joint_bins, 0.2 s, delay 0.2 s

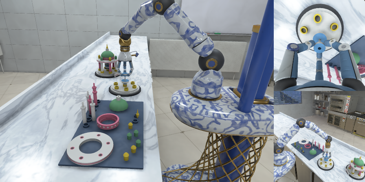R joints 16 40 -27 90 21 54 -145, 484 -290 114, 1 0 -100, -10 99 -1, 29, tips 0 -22 146, 20 11 146, -19 11 146. Torso joints 580. Base. Camera 389 849 509, 1 -91 -41, -100 -2 2

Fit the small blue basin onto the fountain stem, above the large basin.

128 130 128 127 128 129 129 25 128 128 128 128 128 128 128 128 128 128 128 128 128
